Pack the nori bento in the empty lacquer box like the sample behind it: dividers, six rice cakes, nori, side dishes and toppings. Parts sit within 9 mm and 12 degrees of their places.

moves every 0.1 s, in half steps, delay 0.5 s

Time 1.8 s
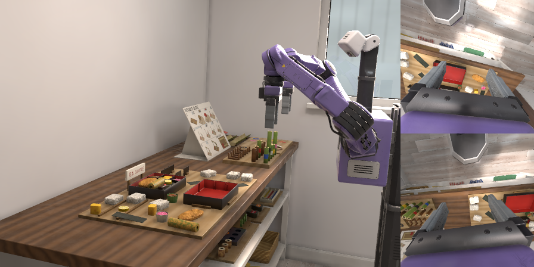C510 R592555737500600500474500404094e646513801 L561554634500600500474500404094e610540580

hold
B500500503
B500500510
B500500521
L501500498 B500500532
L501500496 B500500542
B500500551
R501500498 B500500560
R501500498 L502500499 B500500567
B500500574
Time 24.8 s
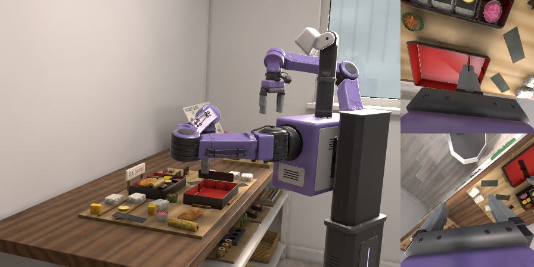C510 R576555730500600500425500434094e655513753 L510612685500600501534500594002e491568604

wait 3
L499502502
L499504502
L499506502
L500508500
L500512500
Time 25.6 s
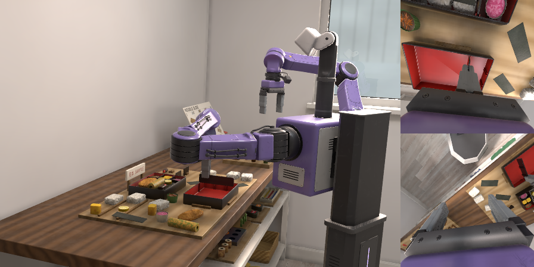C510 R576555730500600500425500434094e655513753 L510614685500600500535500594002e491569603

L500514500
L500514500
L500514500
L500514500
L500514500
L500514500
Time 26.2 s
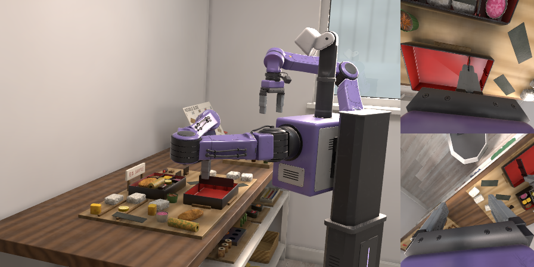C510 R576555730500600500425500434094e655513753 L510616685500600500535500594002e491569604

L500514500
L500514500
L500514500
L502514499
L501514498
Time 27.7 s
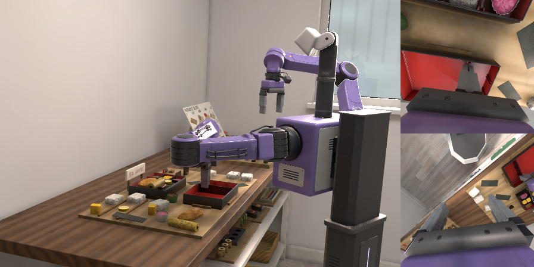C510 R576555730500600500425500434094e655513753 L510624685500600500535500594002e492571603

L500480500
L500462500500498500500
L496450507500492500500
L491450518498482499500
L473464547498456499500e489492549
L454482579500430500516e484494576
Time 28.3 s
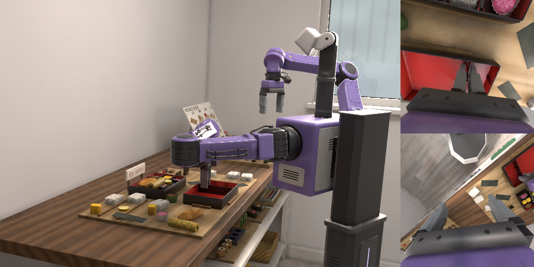C510 R576555730500600500425500434094e655513753 L510623685500600500535500594012e492571603

L438496610500402500500e482496599
L427500628500384500500e490488615
L422500639499374502500e497482629
L420500640499370502500e507482632
L423500637501374502500
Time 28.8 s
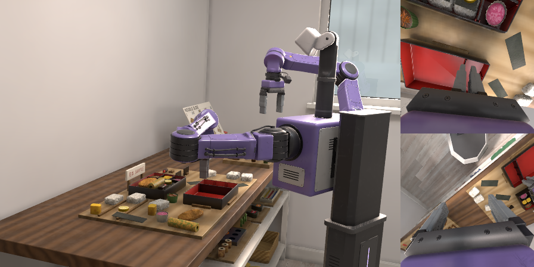C510 R576555730500600500425500434094e655513753 L506615691500600500514500599023e490569610

L425504627501380502500
L440514602501404502500
L456526573501432502500
L477524540503462503500
L489516518
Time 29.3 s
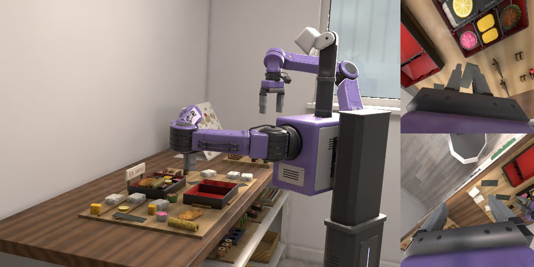C510 R576555730500600500425500434094e655513753 L490615719501600499433501574028e490565636

hold
hold
L500500500
hold
hold
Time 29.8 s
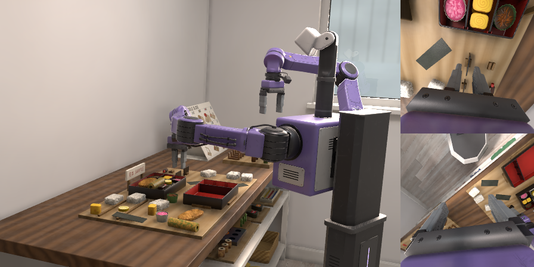C510 R576555730500600500425500434094e655513753 L482618734500600500406500535028e494564651

hold
L501514498500500500488e499514498
L501528498e498522499
L501538498
L500534500
L500524500
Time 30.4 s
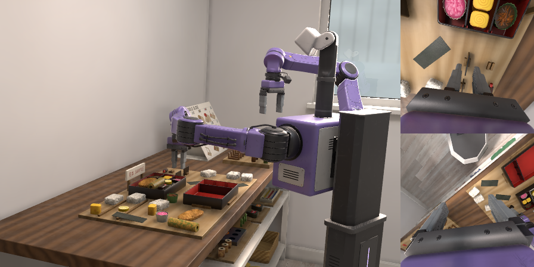C510 R576555730500600500425500434094e655513753 L482618734500600500406500535028e494564651

hold
hold
hold
L500500500500500500484
hold
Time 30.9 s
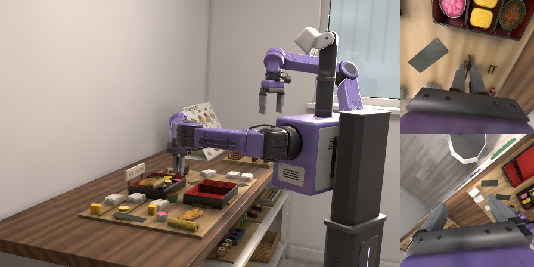C510 R576555730500600500425500434094e655513753 L482624734500600500406500535016e494567651

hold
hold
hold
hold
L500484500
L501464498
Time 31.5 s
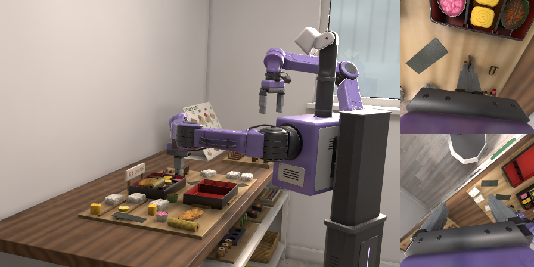C510 R576555730500600500425500434094e655513753 L482625734500600500406500535002e494568651

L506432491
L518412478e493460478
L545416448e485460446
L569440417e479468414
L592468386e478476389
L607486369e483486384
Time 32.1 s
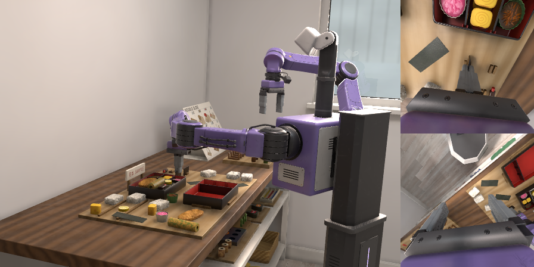C510 R576555730500600500425500434094e655513753 L482620734500600500406500535002e493565650

L615496363497500497500e490494382
L615502363e498498390
L603506376e503502402
L585512396
L558526430
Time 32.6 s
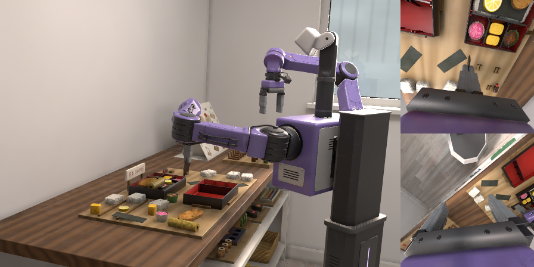C510 R576555730500600500425500434094e655513753 L496608717499600501406498535002e490559633

L532538463
L514534485
hold
hold
hold
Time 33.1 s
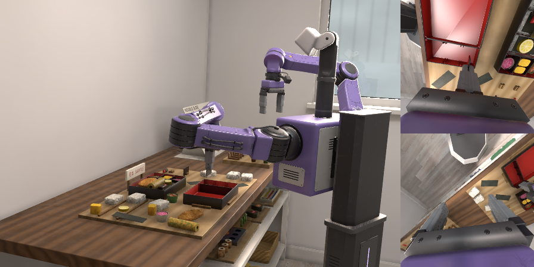C510 R576555730500600500425500434094e655513753 L516610693499600500406499535002e490559613

hold
hold
hold
L498500499
L498502499
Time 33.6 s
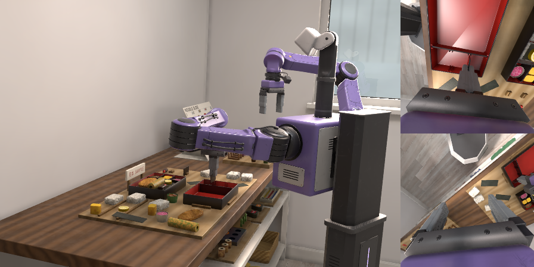C510 R576555730500600500425500434094e655513753 L517614691500600500406500535002e490560612

L498504499
L498506499
L500508500
L500510500
L500514500
L500514500
L500514500
L500514500
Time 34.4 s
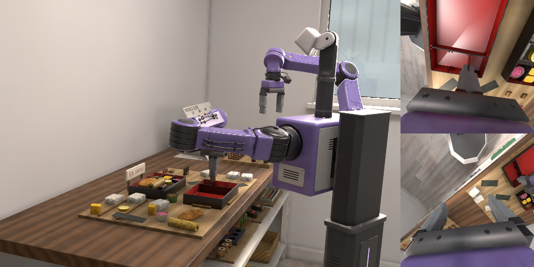C510 R576555730500600500425500434094e655513753 L517615691500600500406500535002e490561611

L500516500
L500516500
L500514500
L500514500
L500514500
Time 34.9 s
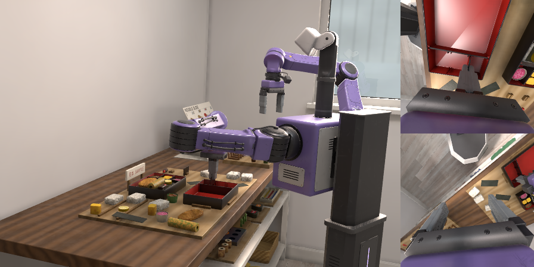C510 R576555730500600500425500434094e655513753 L517617691500600500406500535002e490562612

L500514500
L500514500
L500514500
L502512501
hold
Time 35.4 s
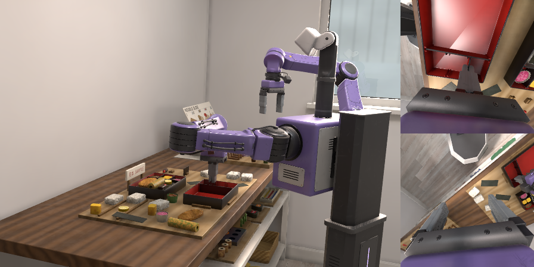C510 R576555730500600500425500434094e655513753 L517621691500600500406500535002e490563612

hold
hold
L501500498500498500510
hold
hold
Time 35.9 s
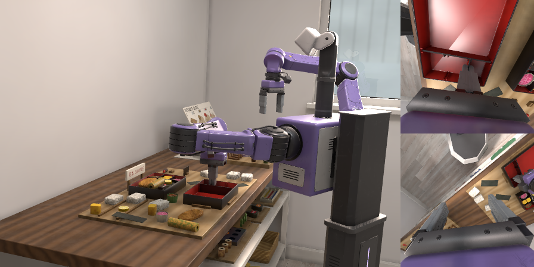C510 R576555730500600500425500434094e655513753 L517623691500600500406500535002e490564612

hold
L500496500
L500482500
L499466502e500494500
L496452507
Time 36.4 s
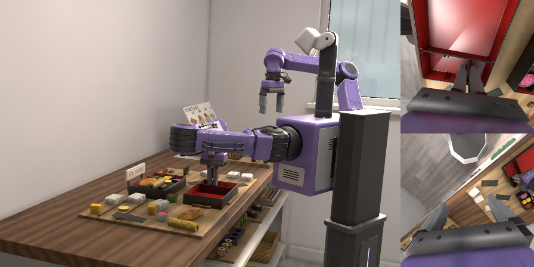C510 R576555730500600500425500434094e655513753 L517624691500600500406500534012e490564612

L493450517
L480462544
L467480578500500500516
L452494613e495494598
L444500636e500504618
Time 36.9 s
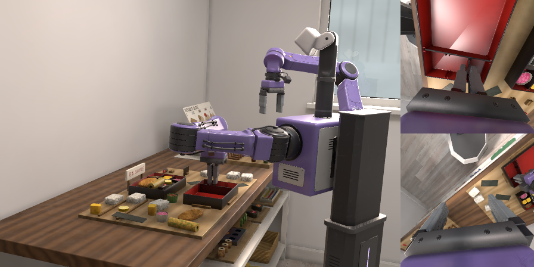C510 R576555730500600500425500434094e655513753 L517619691500600500406500534012e490563612

L438500649e509508631
L435500653e520508636
L435500653e532506637
L435502653e546510640
L436502649e560512640
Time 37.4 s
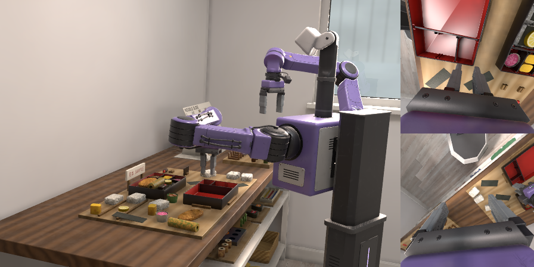C510 R576555730500600500425500434094e655513753 L510614708500600499406501534028e489560627

L441506638e574514635
L455516608e572522612
L468526576503502503500e561522584
L483524541
hold
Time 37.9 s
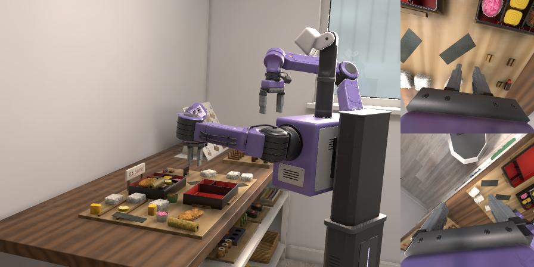C510 R576555730500600500425500434094e655513753 L496614739501600499406501534028e496562656

hold
L498502501
hold
hold
hold
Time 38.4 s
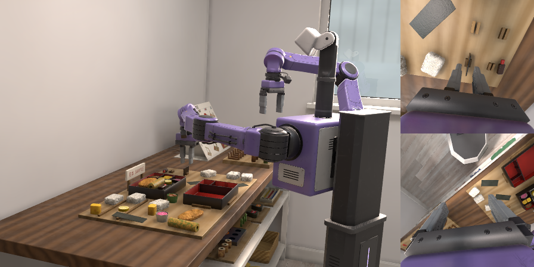C510 R576555730500600500425500434094e655513753 L490618755500600500406501535028e508565673

hold
L501514498500500500488
L501528498
L501538498
L500536500
hold
